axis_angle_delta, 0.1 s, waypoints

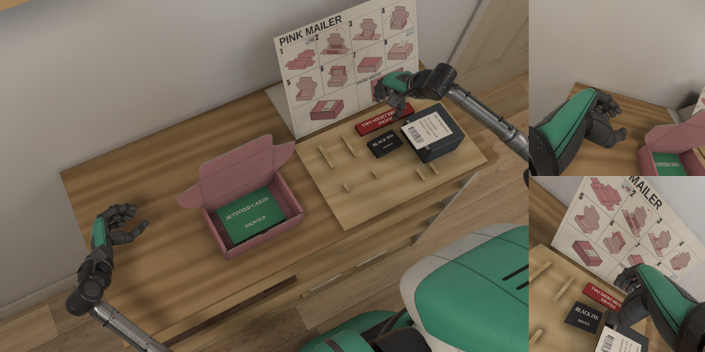R 593 -267 937, -7 1 -100, 100 0 -7, 53, tips 15 13 124, 21 80 126, 4 81 125, -12 81 121, -27 83 109. L 578 418 970, 23 -83 -50, -96 -27 0, 28, tips 15 -25 124, 21 -68 125, 4 -69 125, -12 -69 122, -27 -71 109. Base. Camera 90 361 2004, 39 -21 -90, -45 -89 1

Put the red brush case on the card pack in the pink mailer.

right position: 2.5 -5.2 -4.2; rotation: -0.03 1.00 -0.07 1.4; gripper: 5.3; thumb: 0.0 0.0 0.0; index: 0.0 0.0 0.0; middle: 0.0 0.0 0.0; ring: 0.0 0.1 0.0; little: 0.0 0.0 0.0
left position: 0.0 0.1 0.0; rotation: -0.16 -0.12 -0.98 0.5; gripper: 2.8; thumb: 0.0 0.0 0.0; index: 0.0 0.0 0.0; middle: 0.0 0.1 0.0; ring: 0.0 0.0 0.0; little: -0.1 0.0 0.0
base: 0.0 0.0 0.0
